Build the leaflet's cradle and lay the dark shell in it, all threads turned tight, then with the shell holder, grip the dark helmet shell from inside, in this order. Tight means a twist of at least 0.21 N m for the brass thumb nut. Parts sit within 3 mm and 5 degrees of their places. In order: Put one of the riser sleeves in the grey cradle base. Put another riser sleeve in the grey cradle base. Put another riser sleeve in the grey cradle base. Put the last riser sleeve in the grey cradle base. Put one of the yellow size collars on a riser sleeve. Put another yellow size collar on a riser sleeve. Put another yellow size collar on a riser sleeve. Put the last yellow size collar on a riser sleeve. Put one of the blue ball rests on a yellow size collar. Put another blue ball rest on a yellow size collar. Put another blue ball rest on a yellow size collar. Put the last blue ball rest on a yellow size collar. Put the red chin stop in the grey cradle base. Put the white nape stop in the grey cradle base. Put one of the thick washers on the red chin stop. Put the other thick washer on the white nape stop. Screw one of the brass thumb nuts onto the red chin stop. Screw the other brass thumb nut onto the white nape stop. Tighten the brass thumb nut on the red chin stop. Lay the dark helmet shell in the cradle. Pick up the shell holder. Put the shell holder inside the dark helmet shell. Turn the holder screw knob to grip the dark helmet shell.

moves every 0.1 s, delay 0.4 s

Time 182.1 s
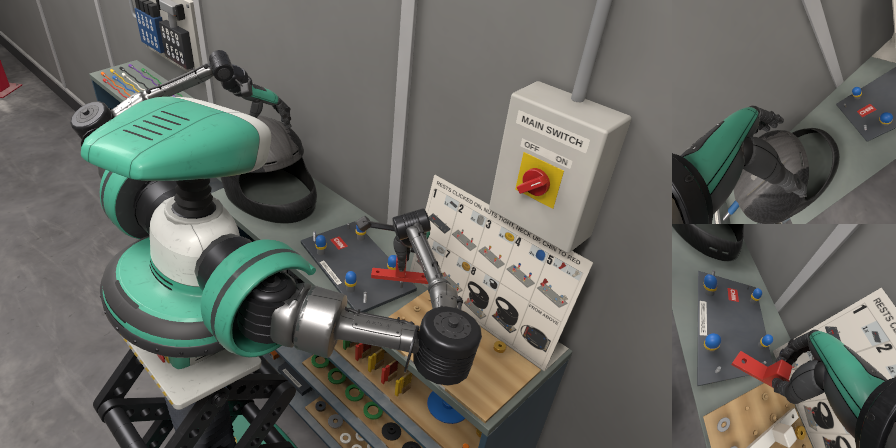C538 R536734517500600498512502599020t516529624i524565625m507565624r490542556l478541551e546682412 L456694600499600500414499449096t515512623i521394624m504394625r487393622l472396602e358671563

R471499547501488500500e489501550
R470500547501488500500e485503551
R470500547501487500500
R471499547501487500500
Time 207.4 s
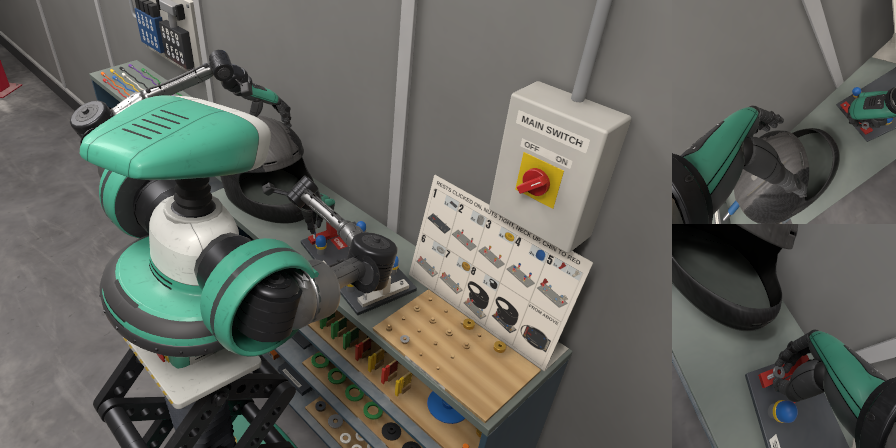C538 R485755572502600503531497595013t514530624i523560625m506558625r490542559l478541553e518698472 L456694600499600500414499449096t515512623i521394624m504394625r487393622l472396602e358671563

hold
Rt501504499i499497499
hold
hold
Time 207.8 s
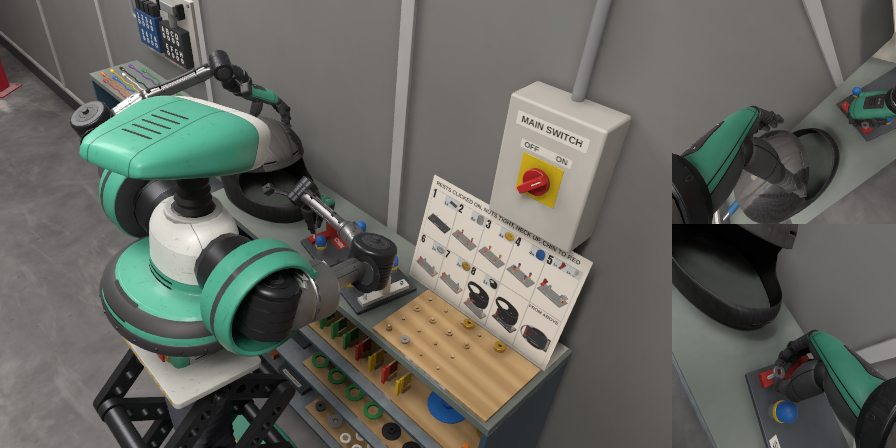C538 R485755572502600503531497595014t514530624i524560626m507558626r490542560l479540554e518698472 L456694600499600500414499449096t515512623i521394624m504394625r487393622l472396602e358671563

R502504500
R503508500
R502509499
R501506499
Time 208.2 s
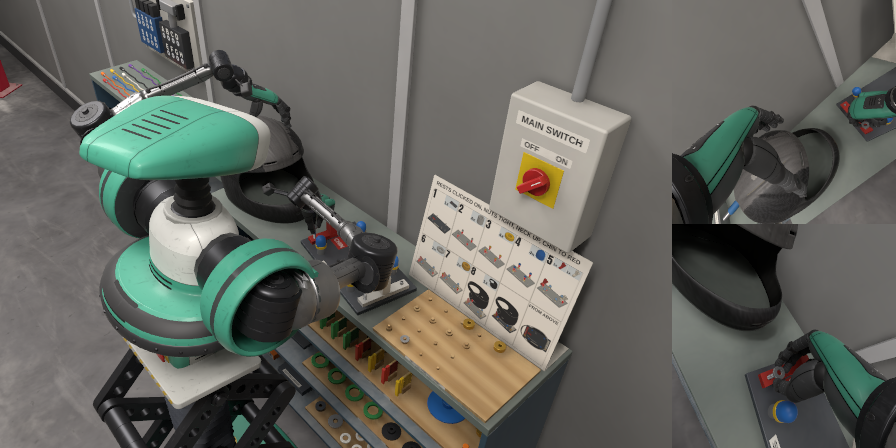C538 R485755572502600503531497595014t514530624i524560626m507558625r490542560l479540554e518698472 L456694600499600500414499449096t515512623i521394624m504394625r487393622l472396602e358671563

R500505500
R500505500
hold
hold
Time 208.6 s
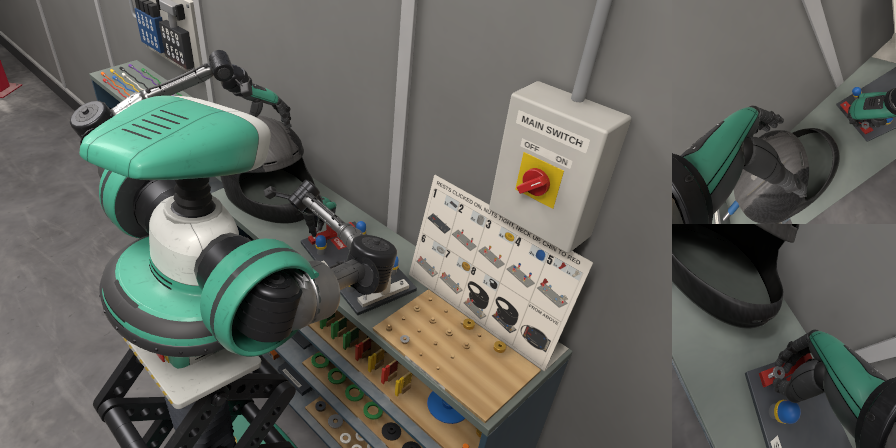C538 R486758572502600503531497595014t514530624i523560626m507558625r490542560l479540554e518699472 L456694600499600500414499449096t515512623i521394624m504394625r487393622l472396602e358671563

Rt501506499i499496499
Rr499500499
R501501500i499495498
R501505500l500501499
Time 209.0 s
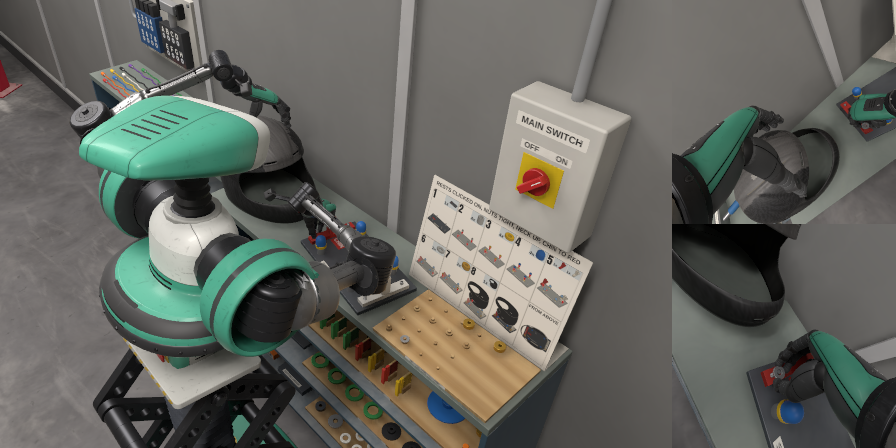C538 R486759572502600503531496595014t514530624i523560626m507558625r490542560l479540554e517700472 L456694600499600500414499449096t515512623i521394624m504394625r487393622l472396602e358671563

R500508500i500496499
R501507500i500497499
R501503500i499496499
Rt501505499i499497499l500500501
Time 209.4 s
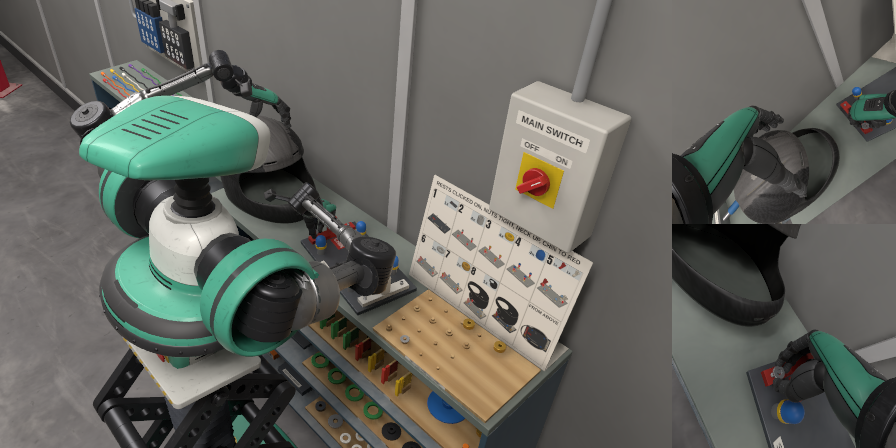C538 R486759572502600503531496595014t514530624i523560625m507558625r490541559l479540554e517700472 L456694600499600500414499449096t515512623i521394624m504394625r487393622l472396602e358671563

Rm500499500r500500501
Rt501503499i500498499
Rt500501500i500499500m500499500
Rt500499500i500501500m500500499r500500499l500500499
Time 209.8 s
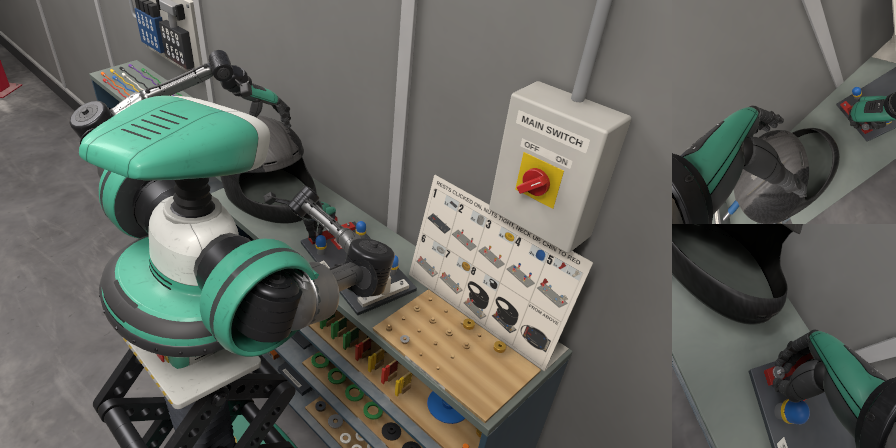C538 R486761572502600503531496595014t514530624i523560625m507558625r490541559l478541553e517701472 L456694600499600500414499449096t515512623i521394624m504394625r487393622l472396602e358671563

Rt500499500m500501500
Rt500498500i500502500m500503500
Rt500498500i500503500m500503500
Rt500495500i500506500m500508500r500500502l501500501
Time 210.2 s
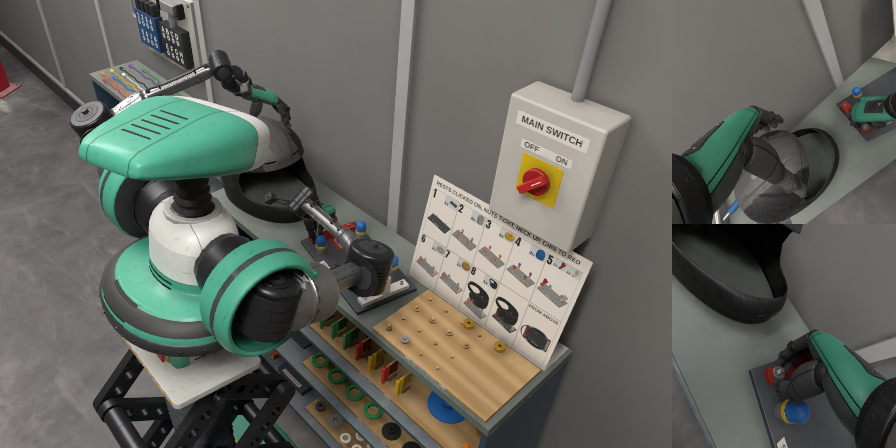C538 R486761572502600503531496595015t514529625i524561626m507558625r490541559l478541554e517701472 L456694600499600500414499449096t515512623i521394624m504394625r487393622l472396602e358671563

Rt501496500i500506500m500508500r500500505l501499504
Rt501498500r500499505
Rm500503500r501499506l500500503
R501498500r500500505l500500502
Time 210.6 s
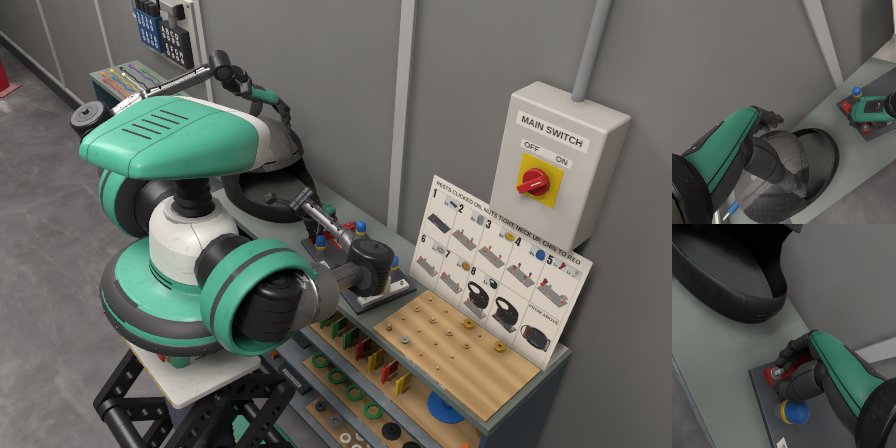C538 R486761572502600503531496595022t514526625i524565626m507562625r490541558l478541553e517701472 L456694600499600500414499449096t515512623i521394624m504394625r487393622l472396602e358671563

R501486501t501501500r500501506
R503473500r500502505l501499502
R506462492r500502504e516483494
R511461480500501501500r500501500e523482487
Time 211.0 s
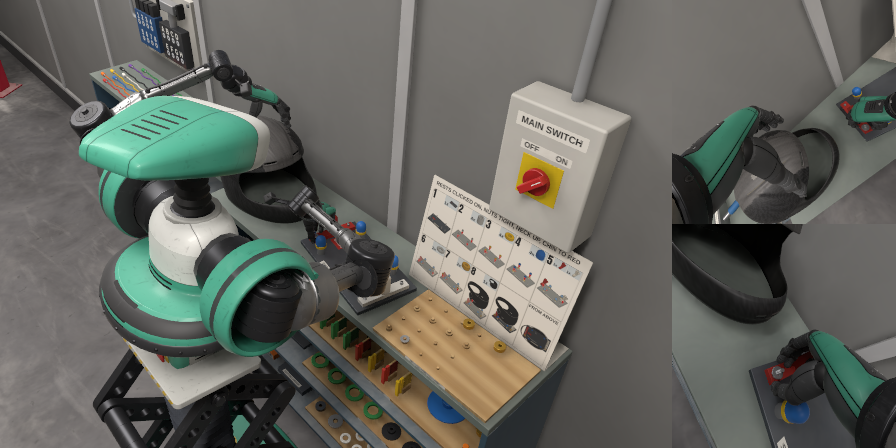C538 R485761572502600503531496595029t515524625i524569626m507569625r490539564l478540557e517701471 L456694600499600500414499449096t515512623i521394624m504394625r487393622l472396602e358671563

R519472466500503500500r500500498
R526486456499504500500
R529495451499504501500
R529499450499504501500r500499499e529498453
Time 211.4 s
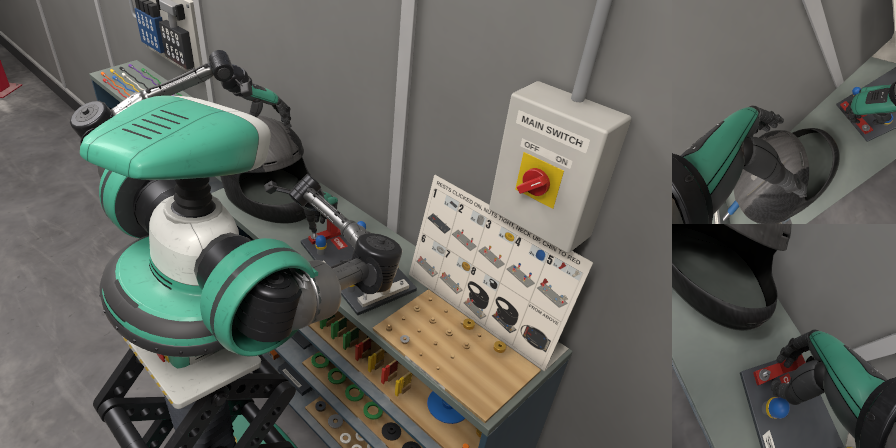C538 R488748568502600503531496595029t515525625i524569626m507569625r490541569l479539559e523695469 L456694600499600500414499449096t515512623i521394624m504394625r487393622l472396602e358671563

R529501449499503500500e526496451
R529500449499503500500e521497449
R529500449499504500500e517496446
R529500449499504500500e513493445
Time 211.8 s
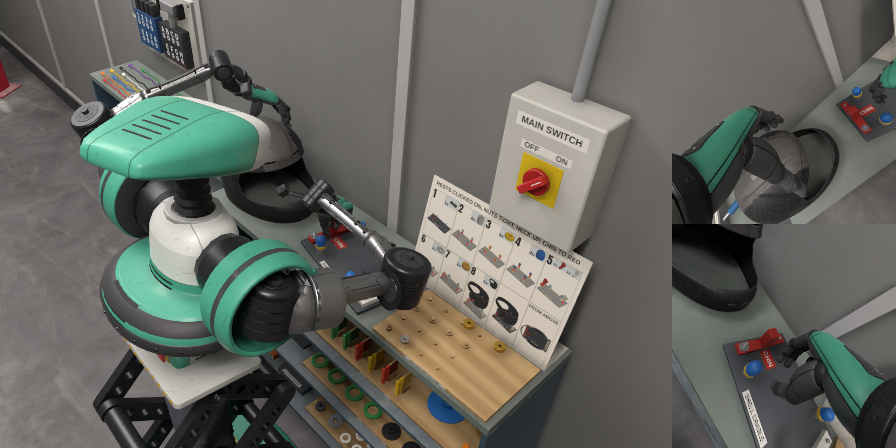C538 R500744549502600503537496593029t515525625i524569626m507569625r490541567l479539559e536694452 L456694600499600500414499449096t515512623i521394624m504394625r487393622l472396602e358671563

R529501449499504501500e509492443
R529501450499503501500e505492441
R530500450499503500500e500490441
R530500449499504500500e495487439
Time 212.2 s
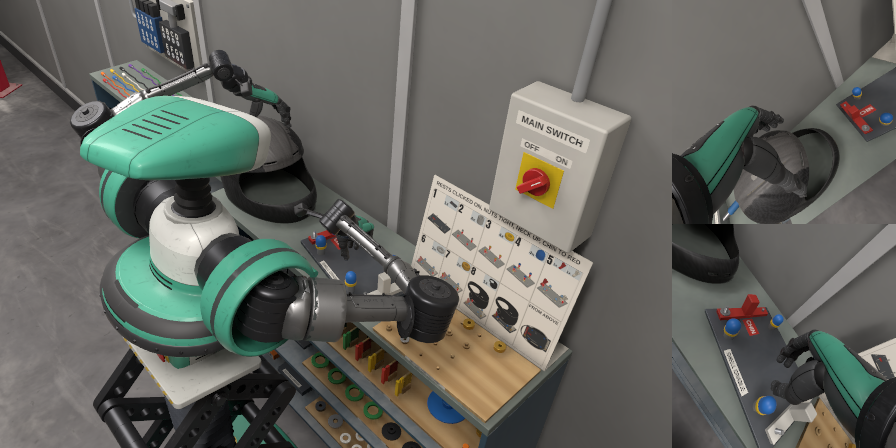C538 R512744529502600503542496591029t515525625i524569626m507569625r490540566l479539559e543692430 L456694600499600500414499449096t515512623i521394624m504394625r487393622l472396602e358671563

R529500449499504500500
R529501450499504500500
R529505451500504500500
R528511453500503501500
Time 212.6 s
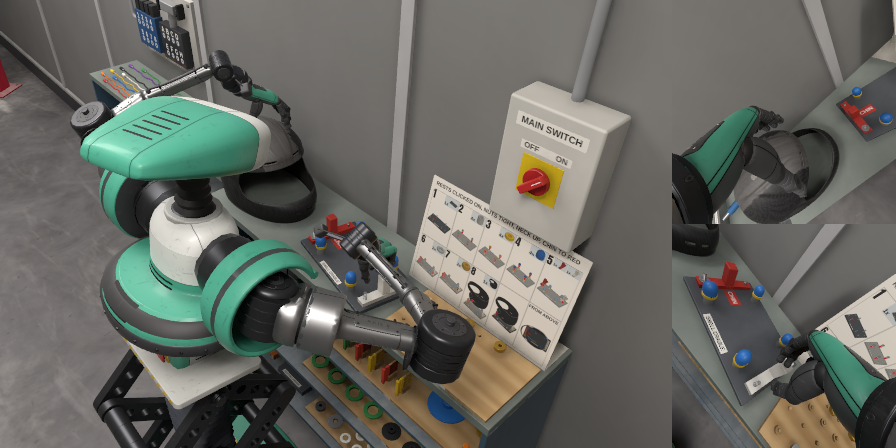C538 R525744508502600503547497588029t515525625i524569626m507569625r490540566l479539559e543688405 L456694600499600500414499449096t515512623i521394624m504394625r487393622l472396602e358671563

R522522462499503501500
R516531473499503500500
R509532485500503500500
R504526493500502500500
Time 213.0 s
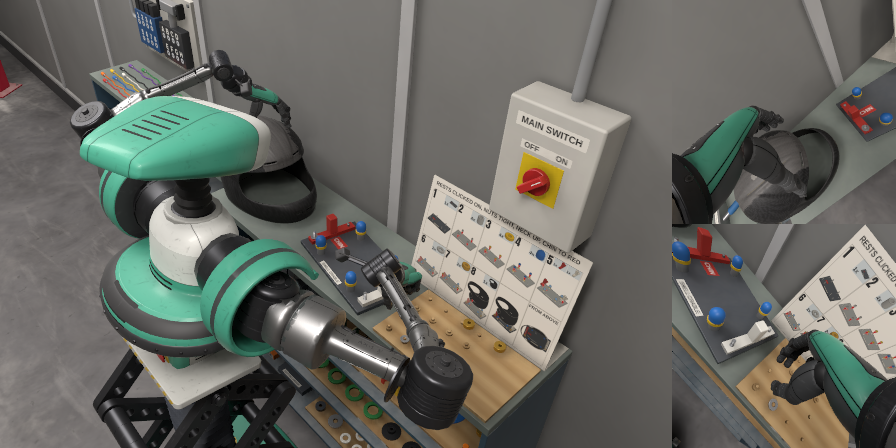C538 R538747485501600503552497586029t515525625i524569626m507569625r490540566l479539559e535683382 L456694600499600500414499449096t515512623i521394624m504394625r487393622l472396602e358671563

R501515498
R500505500
hold
hold
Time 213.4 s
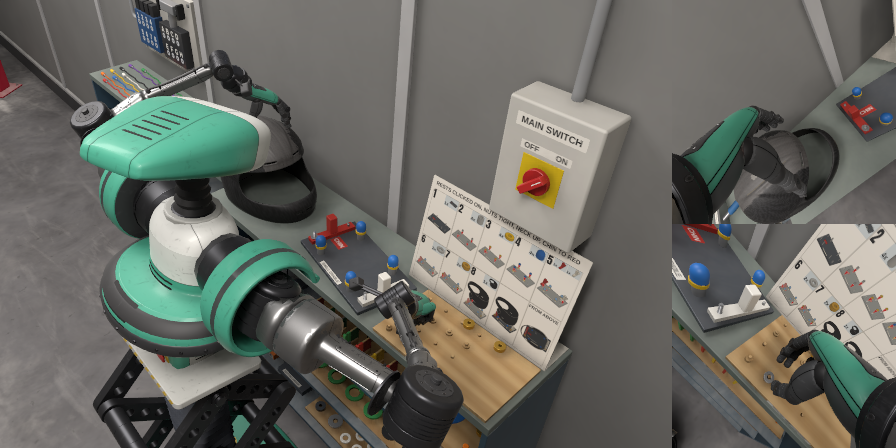C538 R541758480501600502554497584029t515525625i524569626m507569625r490540566l479539559e532683377 L456694600499600500414499449096t515512623i521394624m504394625r487393622l472396602e358671563

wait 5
R500506501
R500511501
R499513501500501500500
R499510500
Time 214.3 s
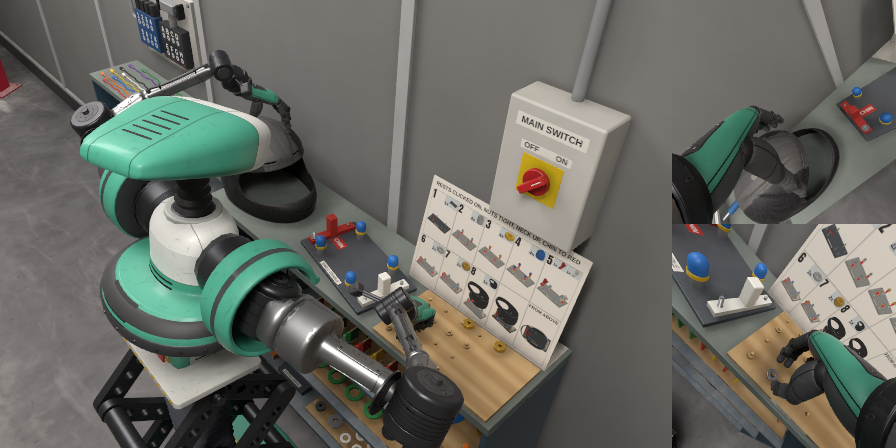C538 R541760480501600502555497584029t515525625i524569626m507569625r490540566l479539559e532684377 L456694600499600500414499449096t515512623i521394624m504394625r487393622l472396602e358671563

R500509499
R500507500
hold
hold
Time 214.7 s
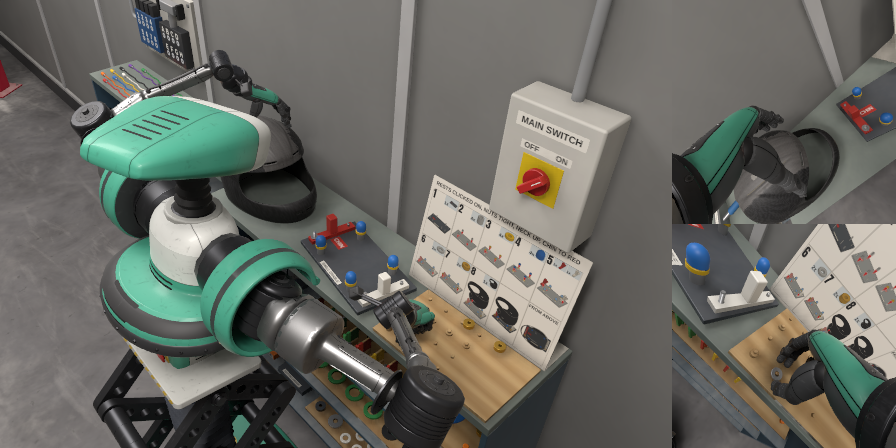C538 R541764480501600502555497583029t515525625i524569626m507569625r490540566l479539559e533686379 L456694600499600500414499449096t515512623i521394624m504394625r487393622l472396602e358671563

hold
Rt500503500i500496500m500497500
Rt500505500i500494500m500495500
Ri500494500
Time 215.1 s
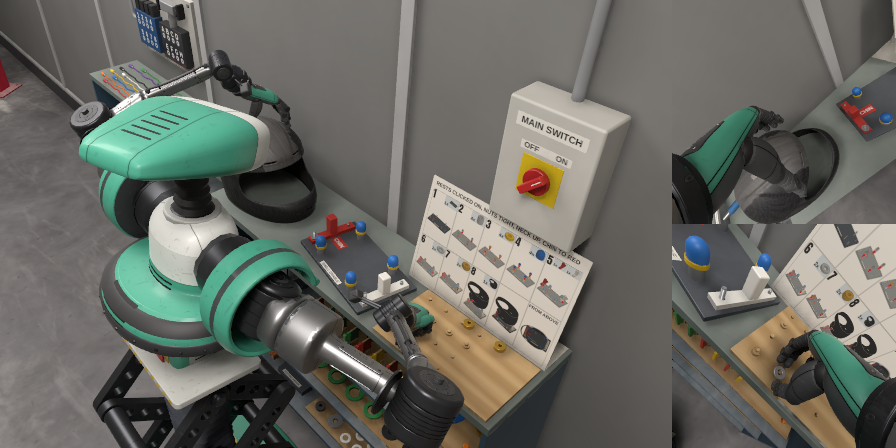C538 R541765480501600502555497583029t515525624i524569626m507569625r490540566l479539559e533686379 L456694600499600500414499449096t515512623i521394624m504394625r487393622l472396602e358671563

Rt501506500i500495500m500495500
Rt501506500m500496500
R501504500t501507500
Rt501507498i500497499r500500499
Rt502511497i499496499m499497499r500500497l500500498
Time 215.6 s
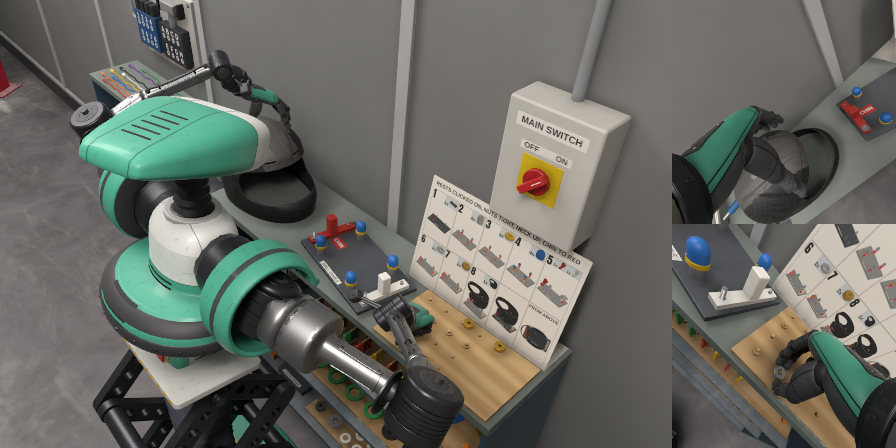C538 R541765480501600502555498583022t514526625i524562626m507563625r490540566l479539559e533686379 L456694600499600500414499449096t515512623i521394624m504394625r487393622l472396602e358671563

R501503500t501507499i500499500m499500500r500501500l500500501
R501498500t501503500r500500501l500500501
R501492500t501507499i500497499m500498500r500501500l501500500
R500484500500502499500t501507498i499495498m500497499r500500497l500500497
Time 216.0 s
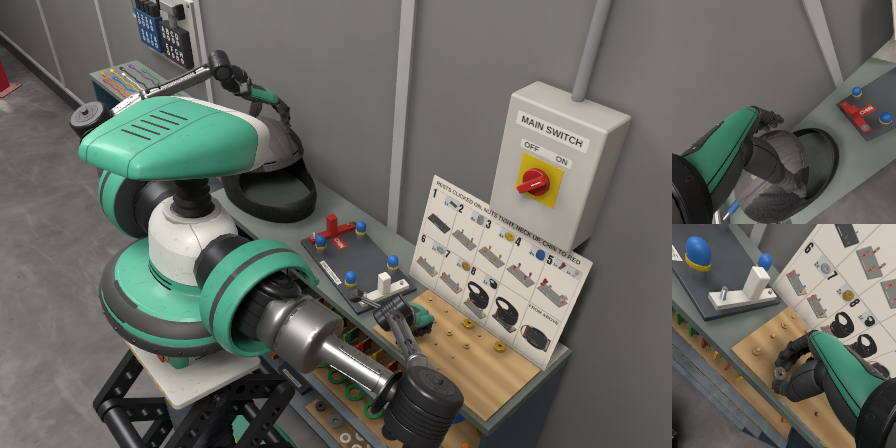C538 R541765480501600502555498583016t514529624i524560625m506560625r490540565l479539559e533686379 L456694600499600500414499449096t515512623i521394624m504394625r487393622l472396602e358671563

R500477500500505499500t500508498i499494498m500496499l501500497
R499471502500511500500t500507498i499495499r500500497l500500497
R499468504500516500500t501506499r500500497l500500498e505495507
R498468509500519500500t501505499m500498499l500501498e510497515
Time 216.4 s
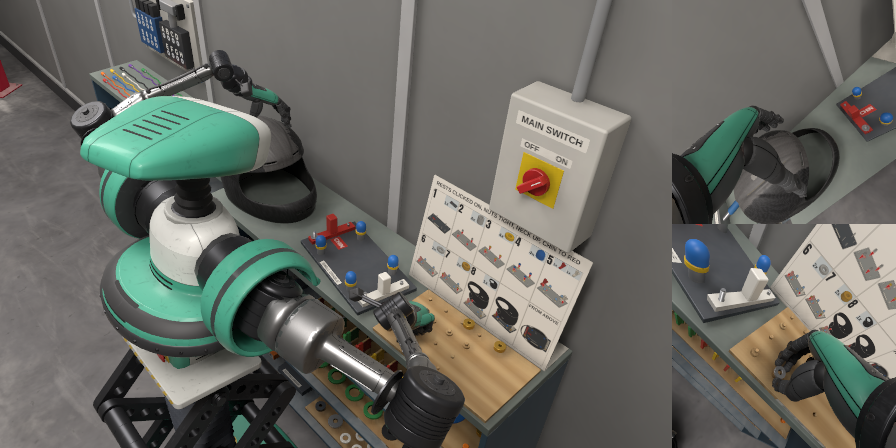C538 R541762480502600502556497583015t515530625i524561626m506560625r490541565l479539558e533685378 L456694600499600500414499449096t515512623i521394624m504394625r487393622l472396602e358671563

R497470514500520500500i499496499r500501498
R495474519500520500500
R493479523500520500500t501505499i500497499m500499500r499501500l500500501
R492484527499520500500t501504499r499500501
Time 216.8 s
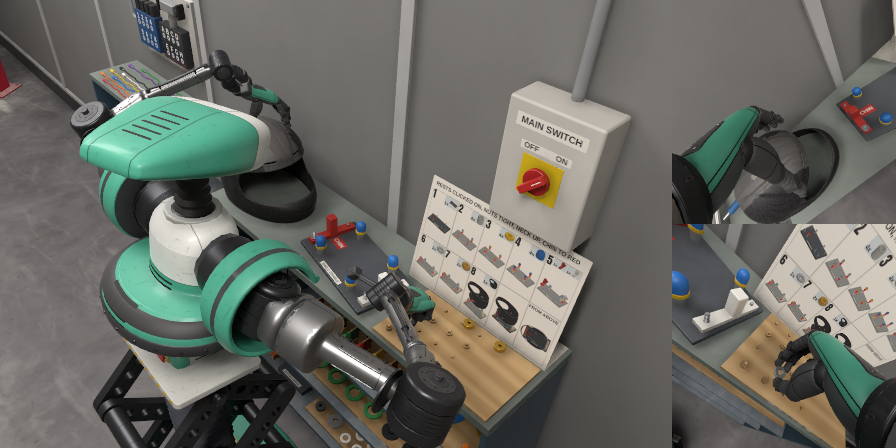C538 R541750482502600502572497570014t514530625i524560626m506559625r490540561l479539555e534683381 L456694600499600500414499449096t515512623i521394624m504394625r487393622l472396602e358671563

R489489530499520500500t501503499r500500502l500500502
R485494530500520500500m500499499e511512561
R482499528500520500500i499498499r500500502l501499502e505512560
R479501526499520500500t501504499i499497499e500513558
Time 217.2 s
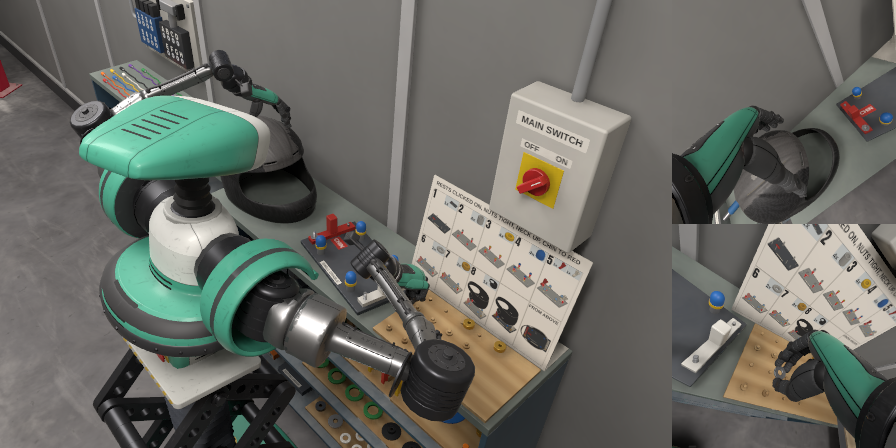C538 R538741491503600501589497546015t514530625i524560626m506559625r490541561l479540555e541687397 L456694600499600500414499449096t515512623i521394624m504394625r487393622l472396602e358671563

R476504523499520500500t501507499i499496499m500498500l501500500e496509556
R475509520500520500500t501509498i499495498r500500498l500501498e494502552
R476513517500520500500m500497499r500500497e492498547
R479519513500520500500t501508498i499495499m500498499l500500498e490496541
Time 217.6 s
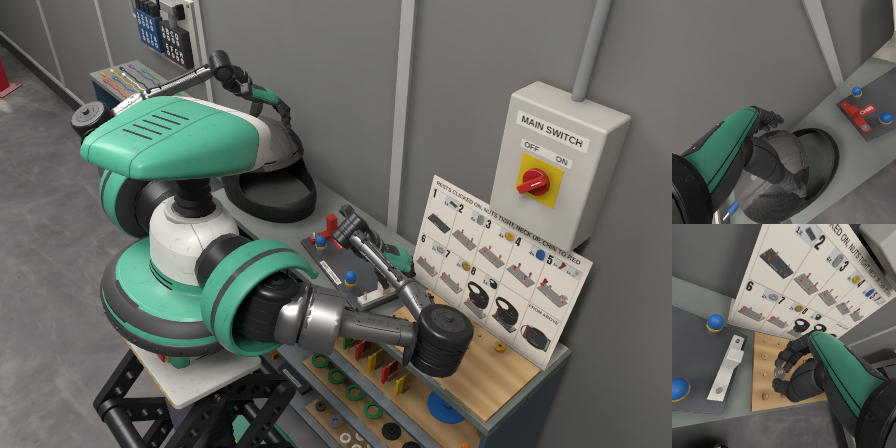C538 R531740502503600500598497519015t515529625i524560626m506559625r490541563l479539557e544692421 L456694600499600500414499449096t515512623i521394624m504394625r487393622l472396602e358671563

R484525509500519500500t501506499i499496499r500501498l500500498e490496535
R490526505500518500500e491498526
R494524502500515500500t501505499m500499499e492501518
R498514501500509500500i499497499m500499500l500500501e495500510
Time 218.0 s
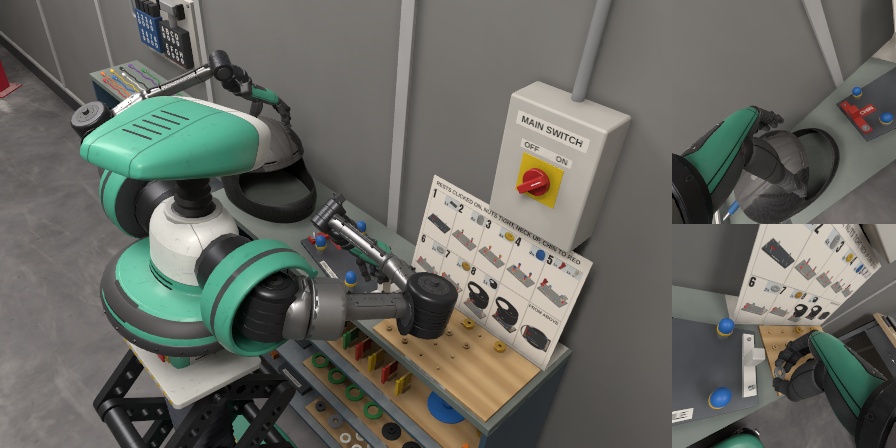C538 R521745509503600499599497490014t515530625i524560625m506559625r490541561l479540555e541692441 L456694600499600500414499449096t515512623i521394624m504394625r487393622l472396602e358671563

Rt501504499r500499501
Rr500499502l501500502
Rt500503499i500497499m500499499r500499502
Rr500500502l501499502
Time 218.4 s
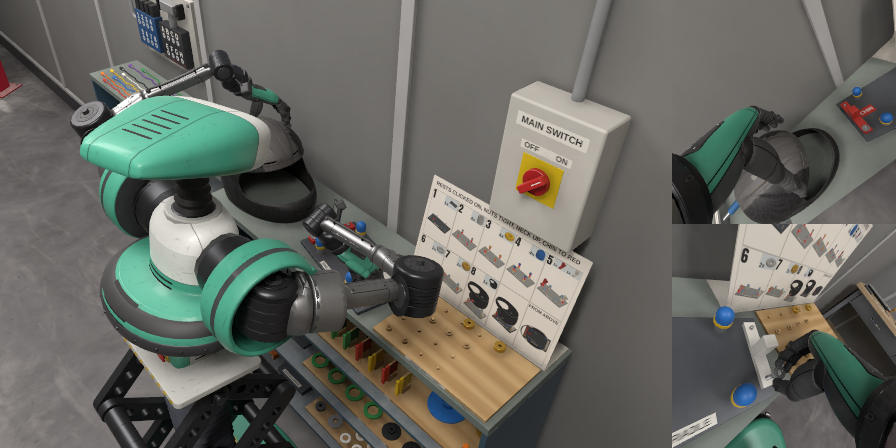C538 R518754511503600498595496469015t515530625i524560626m506559625r490542560l478540554e537692450 L456694600499600500414499449096t515512623i521394624m504394625r487393622l472396602e358671563

Rr500500502
Rt501507499i499496499r500500501
Rr500500499l500501499
Rm500498500
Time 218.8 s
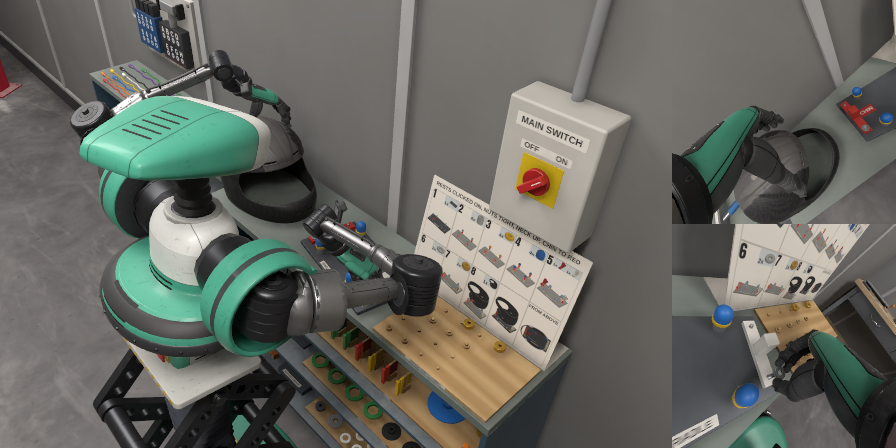C538 R519755511503600498595497469015t514529625i524560625m506559625r490541562l479540556e537692450 L456694600499600500414499449096t515512623i521394624m504394625r487393622l472396602e358671563

Rr500501498l500501498
hold
Rt501505499m500499499
Rt501504499i500497499
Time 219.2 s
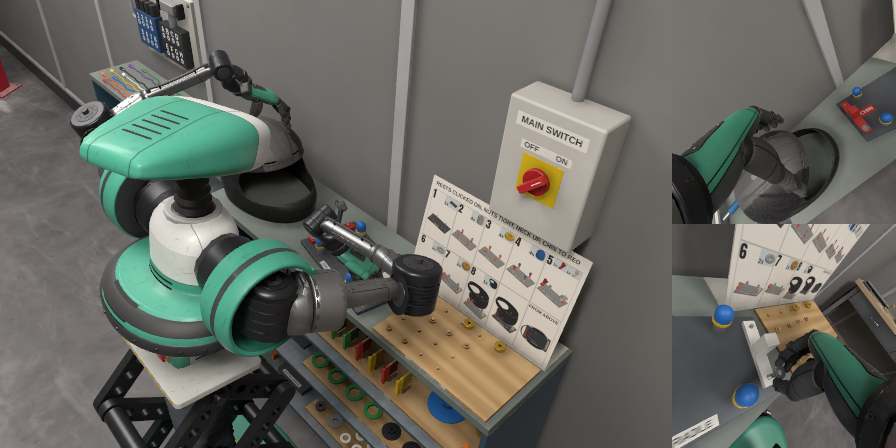C538 R519754511503600498595497469014t514530625i524560626m506559625r490541562l479540556e537692449 L456694600499600500414499449096t515512623i521394624m504394625r487393622l472396602e358671563

R499503500t501503499r500499501l500499501
R499507501r500499502e499497504
R499508501m501500500l500499502e499494505
R499506501t501505499i499497499m500499500e500494504
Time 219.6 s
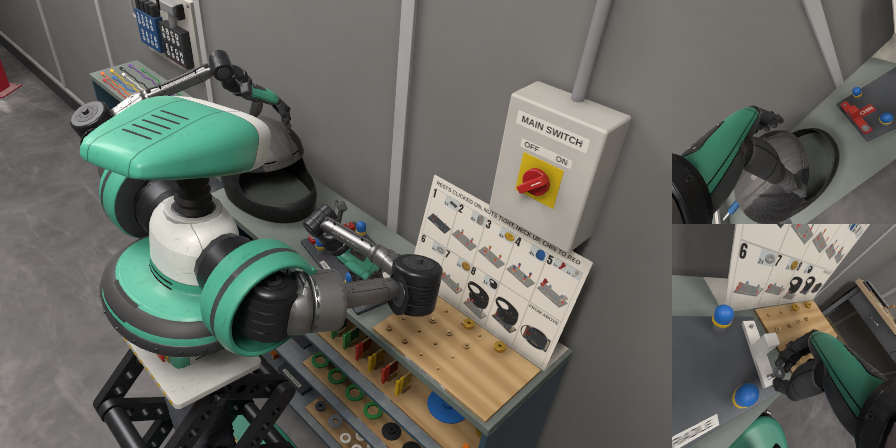C538 R519754511503600498595497469015t514530625i524560626m506559625r490542561l479540555e537692449 L456694600499600500414499449096t515512623i521394624m504394625r487393622l472396602e358671563

R499505500t501507499i499496499l501500500e500495503
R500505500r500501499e500495503
Rl500501498
Rt501505499i499496499r500500498
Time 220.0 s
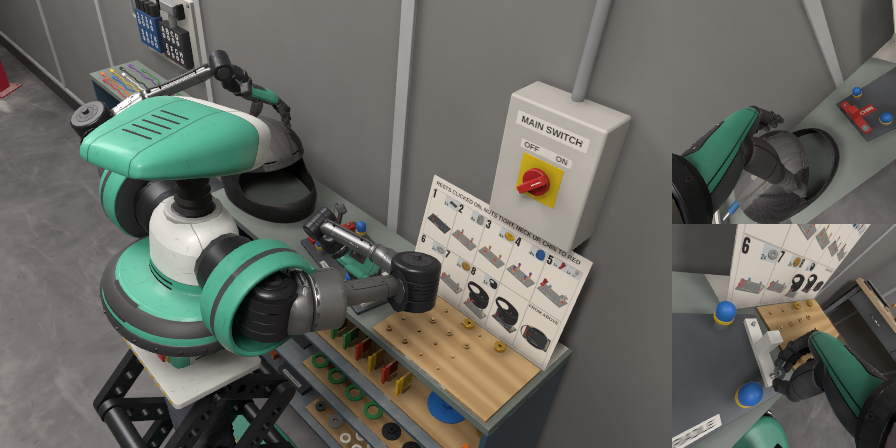C538 R518757511503600498595497469015t515529625i524560625m506560625r490541563l478539557e537690451 L456694600499600500414499449096t515512623i521394624m504394625r487393622l472396602e358671563

Rt501504499
Rt501503499i499497499r499500500l500500501
R500500500m500499500r499500501
R500504500t500503499r500500502l501499502
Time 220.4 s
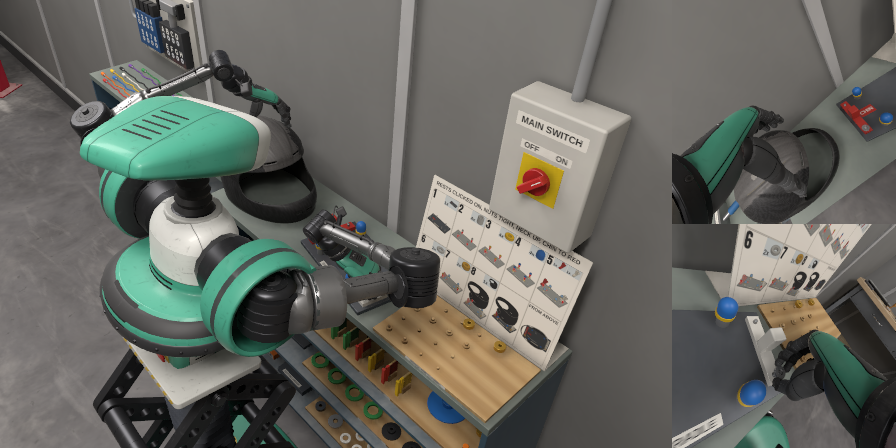C538 R518759511503600498595497469015t515530625i524561626m506560625r491541561l478540555e537689452 L456694600499600500414499449096t515512623i521394624m504394625r487393622l472396602e358671563

R500508500
R500507499r500500502
Rt501504499r500500501
Rt501505499i500496499m500499499
Rr500500499
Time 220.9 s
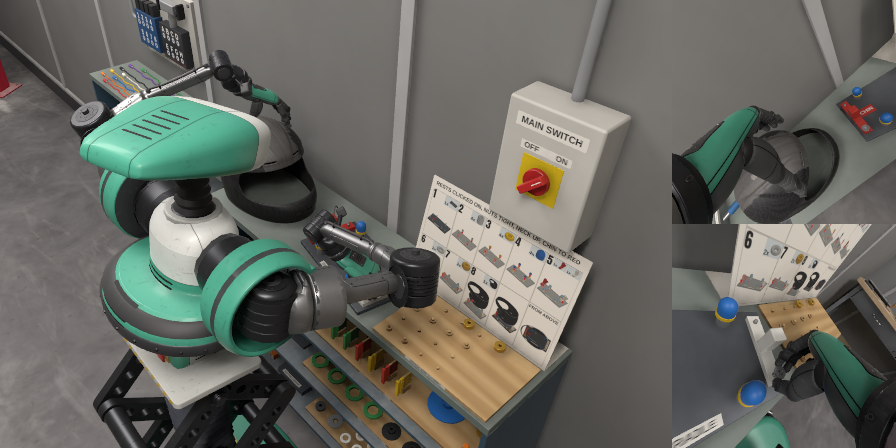C538 R518760511503600498595497469015t514530625i524560626m506560626r490541562l479539557e537690452 L456694600499600500414499449096t515512623i521394624m504394625r487393622l472396602e358671563

Rt501504499i500497499
Rt500501500i499499500m500500501
Rt500499500i499501500m500501501r500500501
Rt500498500i499502500m500502500
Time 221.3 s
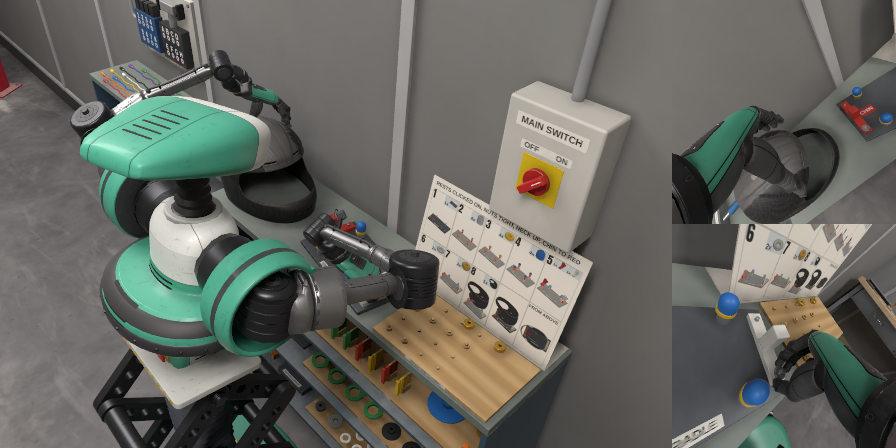C538 R518761511503600498595497469015t514530625i524560626m506559625r490541564l479539557e537690452 L456694600499600500414499449096t515512623i521394624m504394625r487393622l472396602e358671563

Rt500498500i500502500m500502500
Rt500497500i500503500m500503500
Rt500495500i500506500m500507500
Rt501498500r500500501l500500501
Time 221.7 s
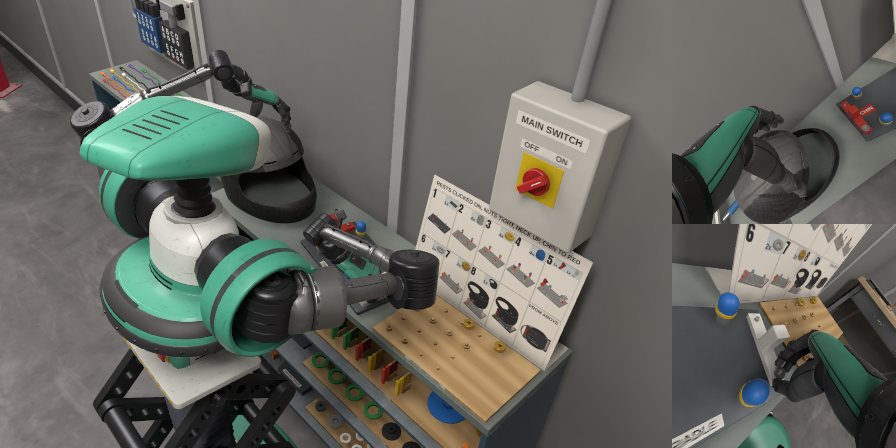C538 R518761511503600498595497469017t514528625i524561626m506560626r490541563l479539557e537690452 L456694600499600500414499449096t515512623i521394624m504394625r487393622l472396602e358671563

Rr500500502l500500502
Rt501501500
R500498500t500501500
R499490500e502488502
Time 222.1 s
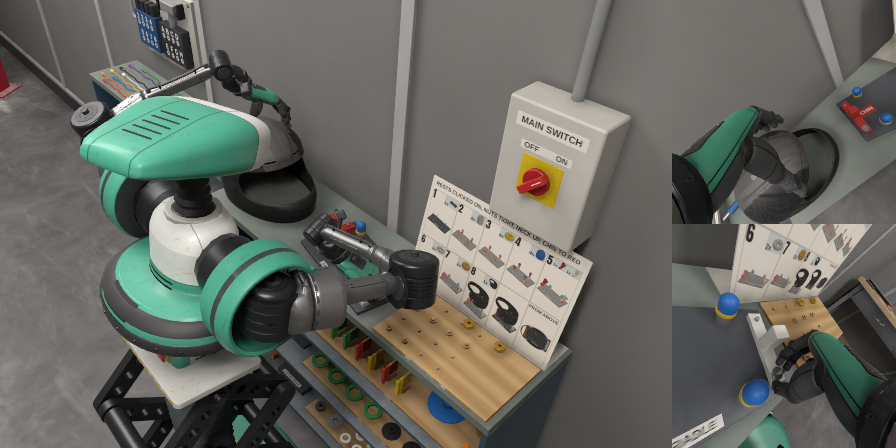C538 R518761511503600498595497469026t514524625i524566626m506565626r490541564l479539557e537690452 L456694600499600500414499449096t515512623i521394624m504394625r487393622l472396602e358671563

R499482500e503479503
R500485500e502483502
hold
hold
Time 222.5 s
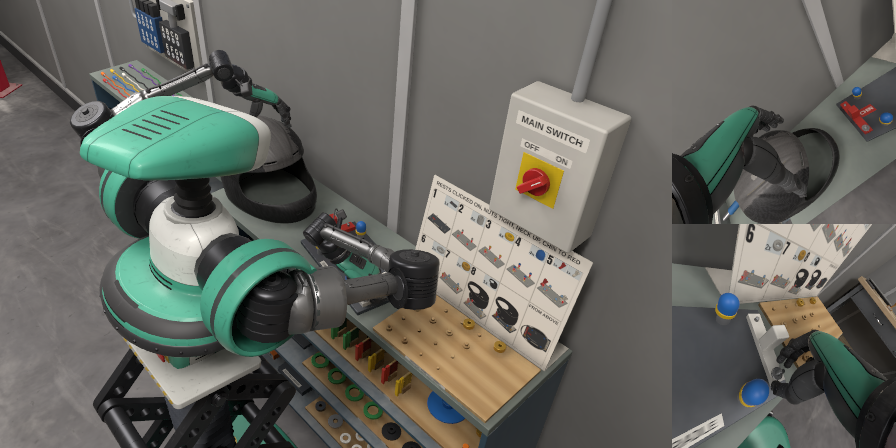C538 R518760511503600498595497469028t515525625i523568626m506568626r490541566l479539559e537689452 L456694600499600500414499449096t515512623i521394624m504394625r487393622l472396602e358671563

hold
Rt500499500i500502500m500499499
Rt500491501i499511502m500492494
Rt500478502i497524502m499481478
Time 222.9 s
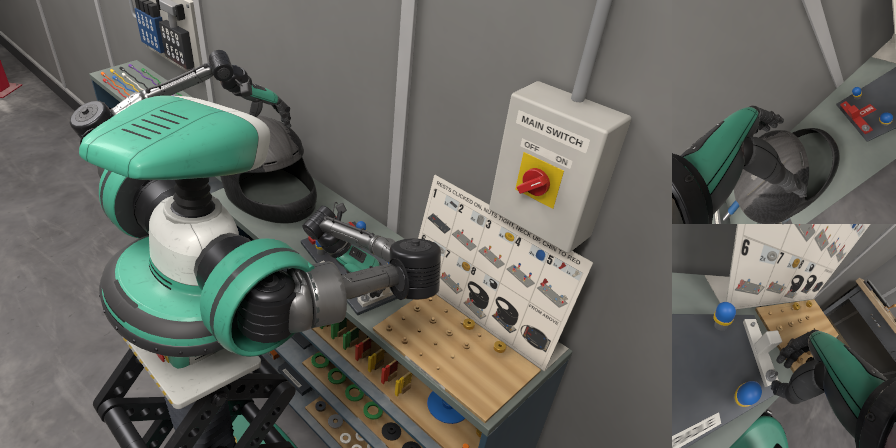C538 R518756511503600498595497469027t515525625i523568626m506568626r490541566l479539559e537684453 L456694600499600500414499449096t515512623i521394624m504394625r487393622l472396602e358671563

Rt500469499i494530499m499479463
Rt501472497i495525496m500487461
Ri495514496m501495473
Rt500492498m501499488
Rm501499495
